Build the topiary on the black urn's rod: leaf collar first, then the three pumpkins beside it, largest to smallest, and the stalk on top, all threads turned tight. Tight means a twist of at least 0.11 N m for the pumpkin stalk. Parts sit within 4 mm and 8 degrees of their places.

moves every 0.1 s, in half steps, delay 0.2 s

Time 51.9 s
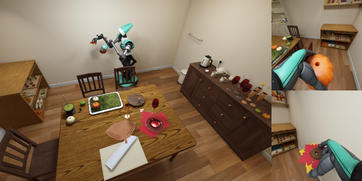C543 R302753860455583467421481559061t515494624i515596626m506545563r490543556l478542551e374781909 L365745772457585532559500580096t515519619i521392623m504392625r487395622l473400605e453768756

B544490515
B545490515
B546489516
B546489516
B546489516
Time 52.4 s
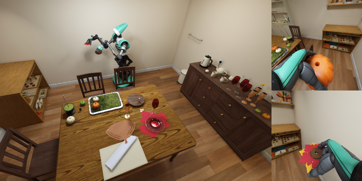C543 R280753846457583465418481554061t514495624i516597626m506545563r490543556l478542551e349781899 L347745762456585529555500584096t515519619i521392623m504392625r487395622l473400605e436768751

B546490515
B546490515
B546489515
B546489516
B546489516
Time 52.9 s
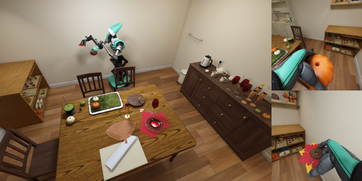C543 R257753831459583463415481549061t514495624i516597626m506545563r490543556l478542551e323781888 L329745751454585527550500587096t515519619i521392623m504392625r487395622l473400605e419768745

B545490516
B545490515
B545490515
B545490515
B544490515
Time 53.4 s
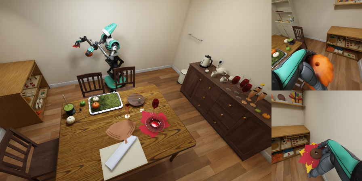C543 R235753815461583460413481544061t514495624i516597626m506545563r490543556l478542551e298781875 L312745739453585524545500589096t515519619i521392623m504392625r487395622l473400605e402768738

B543490514
Rt501509501i499490501 B542490514
B542490514
B541490514
B540491514
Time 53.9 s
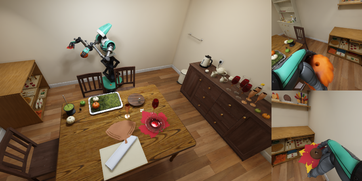C543 R216753798464583458410481540061t515495624i515596626m506545563r490543556l478542551e275781862 L296745726451585522540500592096t515519619i521392623m504392625r487395622l473400605e386768730

B539491514
B538491513
B537491512
B536492512
B535492512
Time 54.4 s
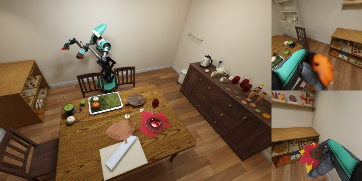C543 R199753782466583457408481535061t515495624i515596626m506545563r490543556l478542551e256781849 L283745715450585519536500593096t515519619i521392623m504392625r487395622l473400605e373768723

B534492512
B533492511
B531493510
B530493510
B528493510
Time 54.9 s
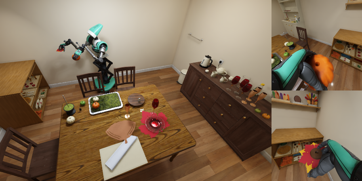C543 R185753768468583455407481532061t515495624i515596626m506545563r490543556l478542551e239781837 L272745704450585517532500595096t515519619i521392623m504392625r487395622l473400605e361768715

B527494509
B525494508
B524494508
B522495508
Rt499509502i501490502 B521495507
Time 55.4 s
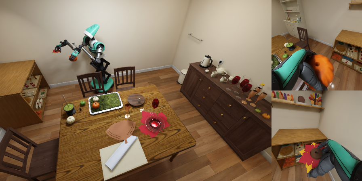C543 R175753756469583454406481528061t515495624i515596626m506545563r490543556l478542551e226781827 L264745695449585515529500596096t515519619i521392623m504392625r487395622l473400605e352768710

B519495506
B517496506
B516497506
B514497505
B512497504
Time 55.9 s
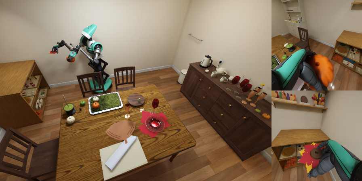C543 R168753748470583453405481526061t514495624i516597626m506545563r490543556l478542551e217781820 L258745689449585514526500596096t515519619i521392623m504392625r487395622l473400605e346768705

B510497503
B509498503
B507498503
B505499502
B504499501
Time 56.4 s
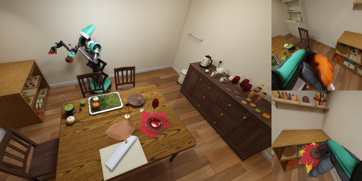C543 R164753743471583453405481525061t514495624i516597626m506545563r490543556l478542551e213781816 L255745685449585514525500597096t515519619i521392623m504392625r487395622l473400605e343768703

Rt501509501i500490501
B501499501
B503497503
B507494507
B510492510
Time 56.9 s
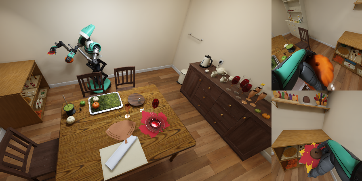C543 R163753742471583453405481525060t514495624i516596626m506545563r490543556l478542551e211781815 L255745684448585513525500597096t515519619i521392623m504392625r487395622l473400605e342768703

B513489513
B516486516
B519484519
B522482522
B525480524
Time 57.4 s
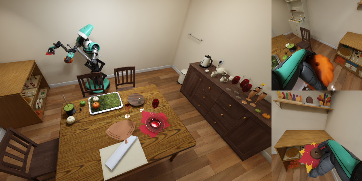C543 R158753733473583451404481520060t514495624i516596626m506545563r490543556l478542551e202781809 L252745681448585511520500598096t515519619i521392623m504392625r487395622l473400605e338768704

B527478527
B530476529
B533474532
B535472534
B536471536
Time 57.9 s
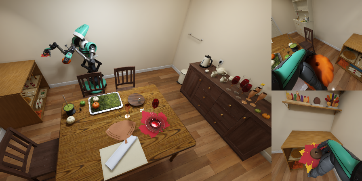C543 R148753716478583449402481510060t514495624i516596626m506545563r490543556l478542551e184781795 L247745673447585505510500600096t515519619i521392623m504392625r487395622l473400605e331768705

B538469538
B540468540
B542467541
B543466542
B544465543
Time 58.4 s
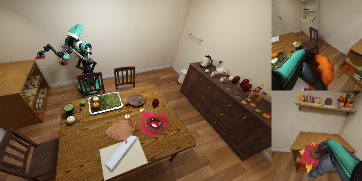C543 R137753691486583446402481496060t514495624i516596626m506545563r490543556l478542551e162781774 L241745662447585498496500600096t515519619i521392623m504392625r487395622l473400605e320768705

B545464544
B546464544
B546464544
B546464545
B546464545
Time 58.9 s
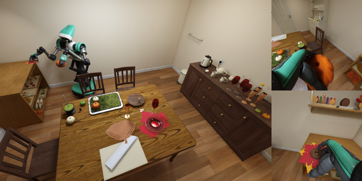C543 R129753660495583445404481480060t514495624i516596626m506545563r490543556l478542551e141781747 L236745649448585489480500598096t515519619i521392623m504392625r487395622l473400605e307768703

B546464545
B545464544
B544465543
B543466542
Rt502509502 B542466541
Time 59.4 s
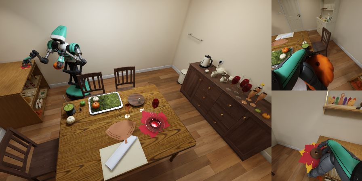C543 R126753628504583445408481465060t514495624i516596626m506545563r490543556l478542551e124781715 L234745634450585481464500593096t515519619i521392623m504392625r487395622l473400605e295768700

B541467540
B539469538
B537471537
Rt499509501 B535472535
Lt498489503m501506501 B533473533
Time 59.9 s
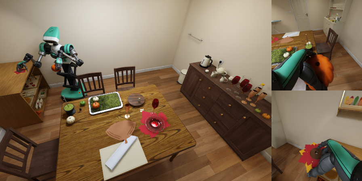C543 R128753600512583446414481452061t516495625i516597626m506545563r490543556l478542551e113781686 L234745621454585474451500587096t515519619i521392623m504392625r487395622l473400605e285768695

B531475530
B528477527
B526479525
B523481523
B520484520
